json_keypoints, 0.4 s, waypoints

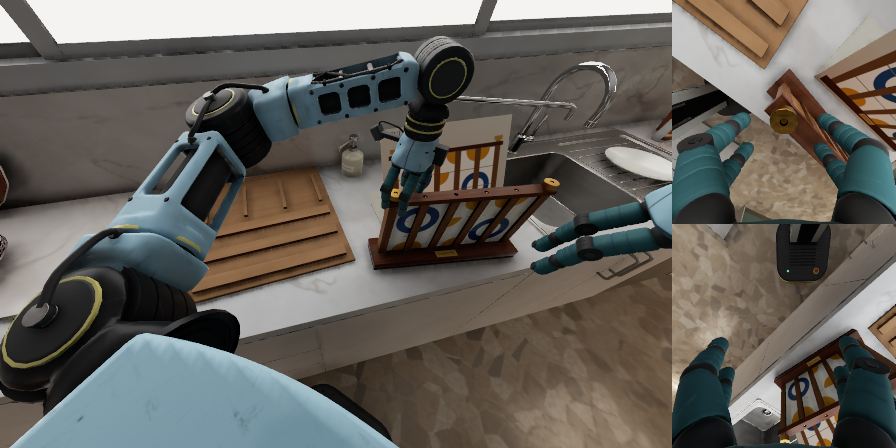R 380 -158 1253, 0 0 -100, 0 100 0, 112, tips 19 -66 131, 19 66 131, -19 66 131, -19 -66 131. L 498 107 1165, 0 0 -100, 100 -10 0, 69, tips 18 43 131, 19 -43 131, -19 -43 131, -19 43 131. Base. Head 32 49. Camera 121 41 1481, 56 35 -75, 52 -85 0
{"right": {"points": [380.6, -158.4, 1373.1, 380.4, -224.2, 1253.1, 380.3, -92.5, 1253.1], "thumb": [18.6, -65.9, 131.2], "index": [18.6, 65.7, 131.2], "middle": [-18.6, 65.7, 131.2], "ring": [-18.6, -65.7, 131.2]}, "left": {"points": [498.3, 107.7, 1285.5, 542.3, 102.9, 1165.3, 453.4, 111.5, 1165.6], "thumb": [18.3, 42.9, 131.2], "index": [18.6, -42.7, 131.2], "middle": [-18.6, -42.7, 130.9], "ring": [-18.6, 42.7, 131.2]}, "base": [0.0, 0.0, 0.000], "head": [0.550, 0.849]}

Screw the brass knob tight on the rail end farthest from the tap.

{"right": {"points": [380.6, -158.4, 1373.1, 380.5, -224.2, 1253.1, 380.4, -92.5, 1253.1]}, "left": {"points": [491.7, 101.6, 1320.9, 536.2, 98.3, 1200.8, 446.1, 103.9, 1201.1], "thumb": [18.4, 42.5, 131.0], "index": [18.6, -43.4, 130.9], "middle": [-18.6, -43.1, 130.9], "ring": [-18.6, 42.3, 131.1]}, "base": [0.0, 0.1, 0.000]}
